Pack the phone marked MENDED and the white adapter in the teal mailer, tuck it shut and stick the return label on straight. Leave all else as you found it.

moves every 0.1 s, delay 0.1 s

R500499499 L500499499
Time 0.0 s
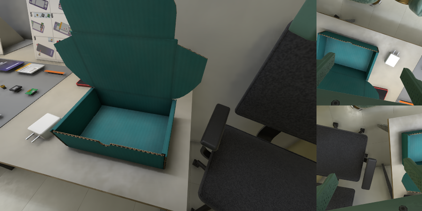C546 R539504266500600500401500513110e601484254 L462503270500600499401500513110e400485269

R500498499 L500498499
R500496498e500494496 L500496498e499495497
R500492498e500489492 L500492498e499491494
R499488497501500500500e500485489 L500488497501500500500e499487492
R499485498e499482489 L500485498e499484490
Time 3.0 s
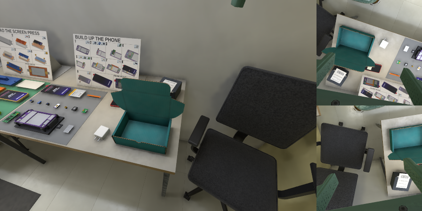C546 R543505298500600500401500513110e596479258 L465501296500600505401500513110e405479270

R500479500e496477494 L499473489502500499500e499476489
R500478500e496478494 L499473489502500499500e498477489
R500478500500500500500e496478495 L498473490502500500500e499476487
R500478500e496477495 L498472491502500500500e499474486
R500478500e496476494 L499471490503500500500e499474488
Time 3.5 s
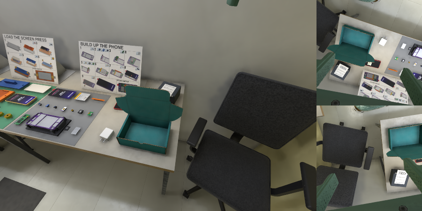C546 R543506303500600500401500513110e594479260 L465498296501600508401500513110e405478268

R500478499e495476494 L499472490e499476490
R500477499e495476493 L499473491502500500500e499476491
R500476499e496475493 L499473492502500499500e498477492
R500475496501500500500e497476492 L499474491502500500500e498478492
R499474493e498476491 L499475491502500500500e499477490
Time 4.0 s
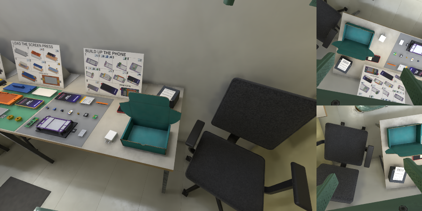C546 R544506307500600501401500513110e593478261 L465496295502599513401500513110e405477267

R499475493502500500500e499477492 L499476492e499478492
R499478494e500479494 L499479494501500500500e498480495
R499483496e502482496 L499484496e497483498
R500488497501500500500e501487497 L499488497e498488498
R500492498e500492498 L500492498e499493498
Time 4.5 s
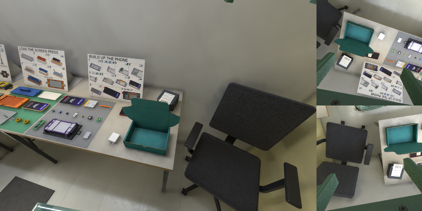C546 R544506307500600503401500513110e594478261 L465496295502599514401500513110e404477268

L501496499501500500500
hold
L500499499
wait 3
R499500500
R498501501500501502500
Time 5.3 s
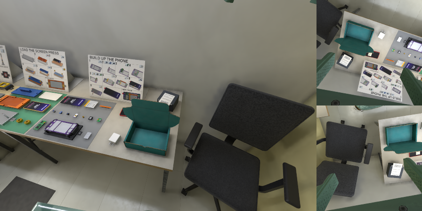C546 R544505307500600503401500513110e594478261 L466496295502599515401500513110e405477268

R496502501500501503500
R494503502500501505500e503502501
R491504502500502507500e504502501
R488505502499503509500e505504503
R484506502498504511500e506506504
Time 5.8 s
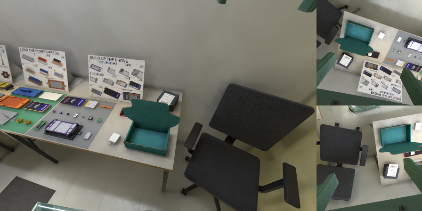C546 R540507308492600503402491515110e595480262 L466496295502599515401500513110e404477268

R481505503498506514500e507508504
R479504502497507516500e509509504
R476502501496508518500e510510505
R472499500494510521500e511511505
R469495499491513524500e512513505
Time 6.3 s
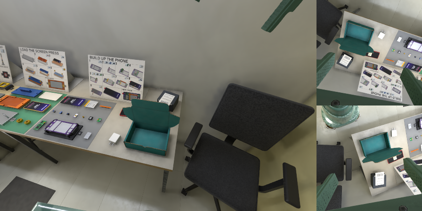C546 R529510309465594500410466529110e600484265 L466496295502599515401500513110e404477268

R468490499488515526500e512514505
R467484499485516528500e513515505
R469478500480518530500e514516505
R471472502476520532500e514516504
R476465505471522533500e515518503
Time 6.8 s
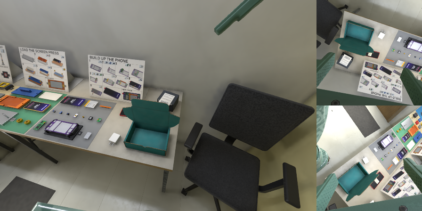C546 R512502310423564495449444565110e606492267 L466496295502599515401500513110e404477268

R483460510466522534500e515519503
R491457517460522535500e515520503
R500457524456522536500e515520502
R509460532452521537500e515521501
R520467539449520537500
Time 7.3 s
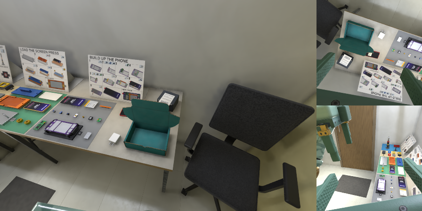C546 R506481318401507508508494599110e613501268 L466496295502599515401500513110e405477267

R530477546446519538500
R537489550444518538500
R543504552443517538500
R548521551442517538500
R550536547443518538500
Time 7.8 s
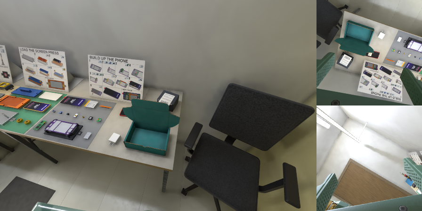C546 R524476344420475555505587548110e620511267 L466496295502599515401500513110e405477267

R550551540444518537500e512522496
R548563529445519535500e511518494
R545571517447520533500e510516493
R541577505449522530500e510515492
R537580493451523527500e509514492
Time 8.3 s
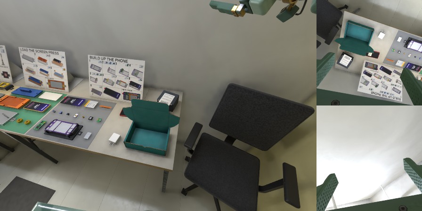C546 R549507360455511589445575463110e626522264 L466496295502599515401500513110e404477268

R533579481453523523500e508513492
R530575471456523519500e508512491
R527569463459523515500e507512492
R524562457461522512500e506513493
R521554454464521508500e505512494
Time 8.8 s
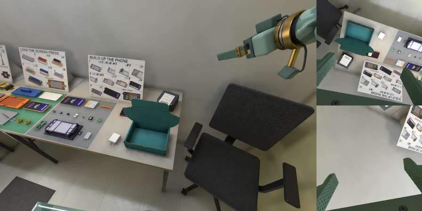C546 R566547346477566572409511460110e631530259 L466496295502599515401500513110e404477267

R520546453468519505500e505507492
R518537453471517502500e505505492
R517531455474515500500e503508495
R516525458477513499500e503509495
R514519462480511498500e503504494
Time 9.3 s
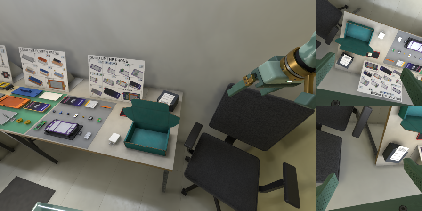C546 R576568322489593534401491492110e633534255 L466496295502599515401500513110e405477267

R513515466483510497500e503503494
R511511471486508496500e502503496
R510509475488506496500e501504498
R508506480490505497500e501503498
R507505484493504498500e501502497
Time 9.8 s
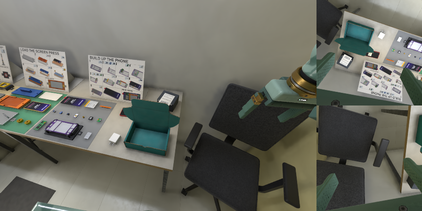C546 R582575306498599510400497509110e635536252 L466496295502599515401500513110e404477268

R505503489495503498500e501501498
R503502493e500500499
R501500497498501499500e499501502
Re500501501
hold
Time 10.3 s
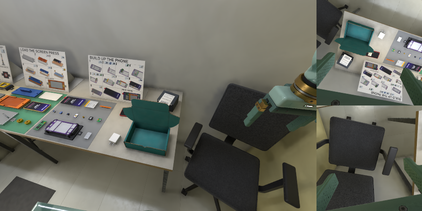C546 R584576302500600503401500513110e635537252 L466496295502599515401500513110e404477268

hold
hold
hold
L501500500499501499500
L503501500499501498500
L505502500499502496500e498503502
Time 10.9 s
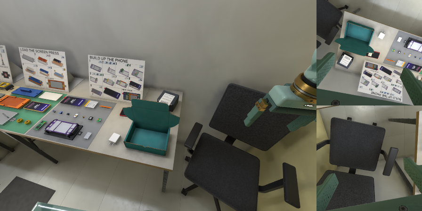C546 R584576302500600503401500513110e635537252 L466496295503599514401501514110e404478268

L508503499498503495500e497504503
L511504498498504493500e496505505
L514504497497504491500e495507506
L516504496496505489500e495508507
L520503494494505486500e494509509
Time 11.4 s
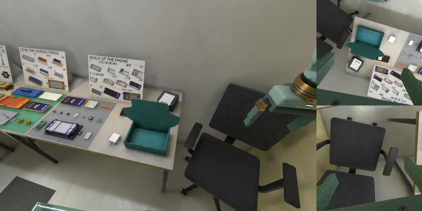C546 R584576302500600503401500513110e635537252 L472498295516598510403514519110e403480271

L523501491493504484500e494511510
L525498488491504482500e493512510
L528494485489503479500e492514510
L530488482486502476500e492515511
L529482480482500475500e491516511
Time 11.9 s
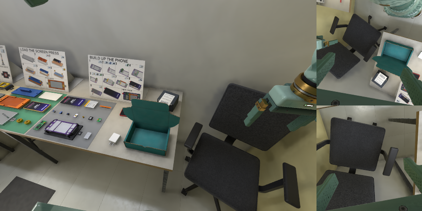C546 R584576302500600503401500513110e635537252 L485497289547588493414547521110e399486276

L528475478478499473500e490517510
L525467478474497472500
L520458479470496472500
L514450484466495472500
L508444491461494472500
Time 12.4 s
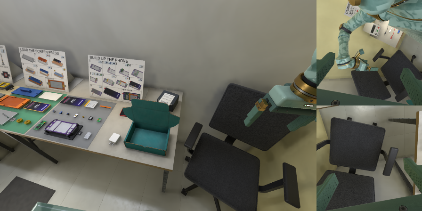C546 R584576302500600503401500513110e635537252 L499481278582546466447584486110e394496282

L500439501457493473500
L492439512453494475500
L485442524450494477500
L479449536447494479500
L474458548445495480500
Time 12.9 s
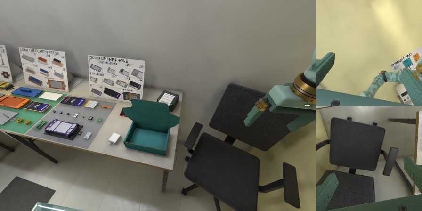C546 R584576302500600503401500513110e635537252 L496450284592475470489556418110e389507284

L471471556444496482500
L470486563443496484500
L470503566443497485500
L471520565443497487500e490521497
L473535562444496489500e491521497
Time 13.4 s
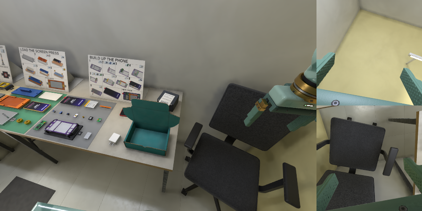C546 R584576302500600503401500513110e635537252 L481442316579444525498458409110e383518283

L476551557445496491500e492519496
L479564552445496493500e492517495
L482577547445494494500e494515496
L484590541446493496500e495517498
L484601536447491498500e497517500
